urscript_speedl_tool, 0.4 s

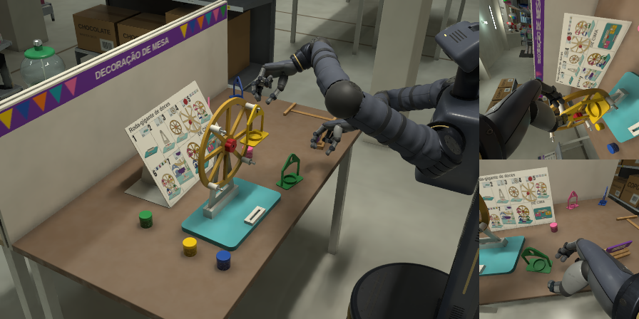R 290 927 1516, -48 76 -43, -62 5 78, 50, tips 15 14 124, 24 79 126, 6 79 125, -10 40 66, -21 39 60. L 77 684 1411, -43 71 -56, 82 6 -56, 20, tips 15 -29 124, 23 -64 125, 6 -65 125, -10 -40 66, -21 -39 60. Base. Camera 1049, 0 54 84, 100 0 0

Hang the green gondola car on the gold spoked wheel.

speedl(in_tool([0.032, 0.047, 0.008, 0.05, 0.09, -0.13]), a=5) # right
rq_move(145) # right
set_thumb([0.002, 0.007, 0.000]) # right
set_index([0.000, -0.004, 0.000]) # right
set_middle([0.000, -0.003, 0.000]) # right
set_ring([0.000, 0.000, 0.000]) # right
set_little([0.000, 0.000, 0.000]) # right
speedl(in_tool([0.000, 0.000, 0.000, 0.00, 0.00, 0.00]), a=5) # left
rq_move(202) # left
set_thumb([0.000, 0.000, 0.000]) # left
set_index([0.000, 0.000, 0.000]) # left
set_middle([0.000, 0.000, 0.000]) # left
set_ring([0.000, 0.000, 0.000]) # left
set_little([0.000, 0.000, 0.000]) # left
set_base([0.000, 0.000, 0.000])
